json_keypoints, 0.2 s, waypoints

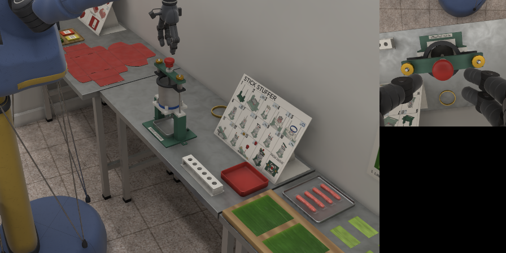R 578 -213 421, -2 1 -100, 5 100 1, 58, tips 0 -41 176, 15 40 178, -15 39 178. Base. Camera -201 -2009 1330, 36 75 -56, 90 -43 1
{"arm": {"points": [580.1, -214.2, 541.1, 575.9, -251.8, 420.8, 580.1, -174.2, 421.5], "thumb": [0.0, -40.7, 176.2], "index": [15.2, 39.5, 178.0], "middle": [-15.2, 39.5, 177.8]}, "base": [0.0, 0.0, 0.000]}

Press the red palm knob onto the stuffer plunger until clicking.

{"arm": {"points": [581.2, -213.8, 576.0, 576.2, -251.8, 455.8, 580.5, -174.2, 456.2], "thumb": [0.0, -40.6, 176.3], "index": [15.2, 39.7, 177.9], "middle": [-15.2, 39.9, 177.8]}}
